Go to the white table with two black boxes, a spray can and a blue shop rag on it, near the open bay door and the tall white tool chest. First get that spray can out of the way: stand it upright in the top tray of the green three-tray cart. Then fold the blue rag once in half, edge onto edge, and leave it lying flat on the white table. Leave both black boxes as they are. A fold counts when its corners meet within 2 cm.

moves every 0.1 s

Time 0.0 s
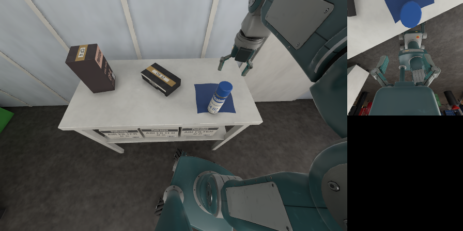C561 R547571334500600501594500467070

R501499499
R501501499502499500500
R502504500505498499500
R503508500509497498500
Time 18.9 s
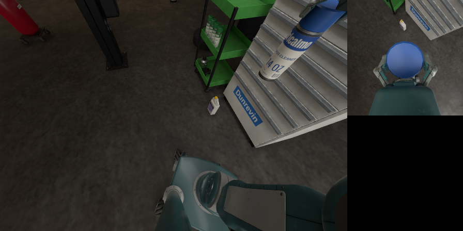C561 R587533339524582552591500459064

B532534483
B533535482
B535537481
B537539480
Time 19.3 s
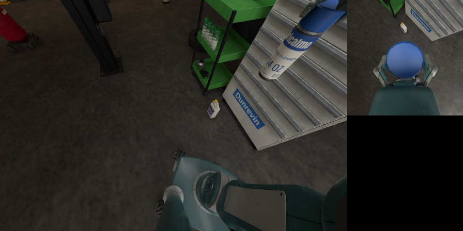C561 R587533339524582552591500459064

B539540479
B541542478
B542544477
B543545476
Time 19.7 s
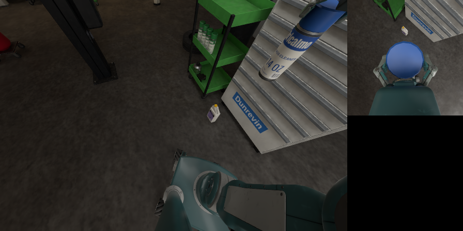C561 R587533339524582552591500459064

B544546476
B546547476
B547549475
B548550474
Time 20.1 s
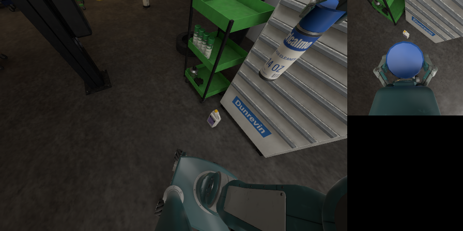C561 R587533339524582552591500459064

B549551473
B550552473
B550552473
B551552473
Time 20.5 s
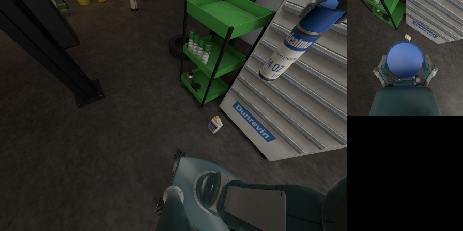C561 R587533339524582552591500459064

B551553472
B552554472
B552554472
B553554472
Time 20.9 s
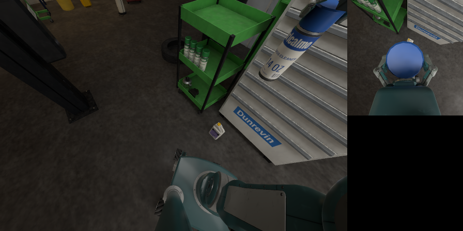C561 R587533339524582552591500459064

B553554472
B552554472
B552554471
B552554472
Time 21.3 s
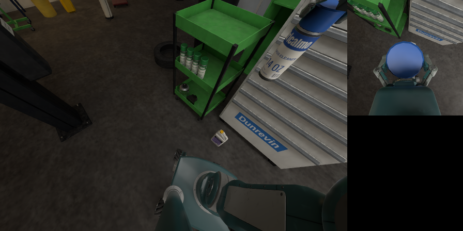C561 R587533339524582552591500459064

B552553472
B551553472
B550552473
B549551474
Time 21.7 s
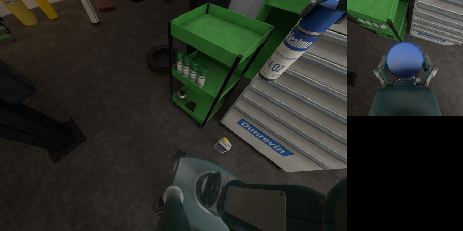C561 R587533339524582552591500459064

B549551474
B548550474
B547549474
B546547475
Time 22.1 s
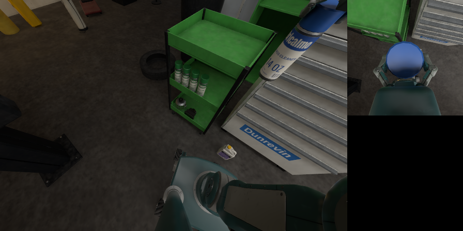C561 R587533339524582552591500459064

B545546476
B543545477
B542544477
B540542478
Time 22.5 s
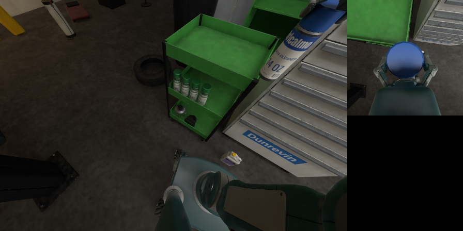C561 R587533339524582552591500459064

B539541479
B537539480
B535537481
B534535482
